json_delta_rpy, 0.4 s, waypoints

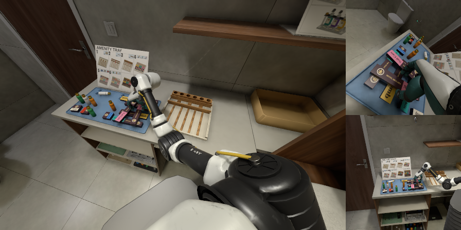R 600 -126 74, 0 0 -100, 65 76 0, 46, tips 15 16 124, 24 77 125, 6 78 125, -10 40 66, -22 39 60. Base. Head -32 47. Camera 83 -43 579, 55 -36 -76, -52 -85 2

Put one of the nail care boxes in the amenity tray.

{"arm": {"position": {"x": 0.6, "y": 1.0, "z": -26.9}, "rotation": {"roll": 0.0, "pitch": 0.0, "yaw": 0.1}, "thumb": {"thumb_x": 0.1, "thumb_y": -0.2, "thumb_z": 0.0}, "index": {"index_x": 0.0, "index_y": 0.1, "index_z": 0.0}, "middle": {"middle_x": 0.0, "middle_y": 0.1, "middle_z": 0.0}, "ring": {"ring_x": 0.0, "ring_y": 0.0, "ring_z": 0.2}, "little": {"little_x": 0.3, "little_y": 0.2, "little_z": 0.5}}}
